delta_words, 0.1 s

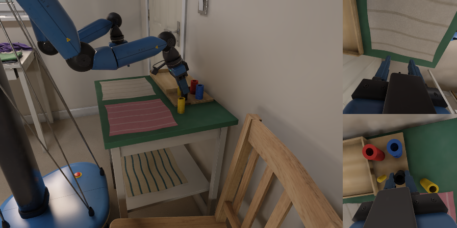R 62 385 931, 35 93 11, 33 -1 -94, 28. L -258 361 1198, 9 100 3, -95 9 -31, 50. Base. Camera 1251, 1 48 88, 100 -1 0

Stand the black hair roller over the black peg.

R down 3 tipaway 0 open 13 L right 0 B500500500
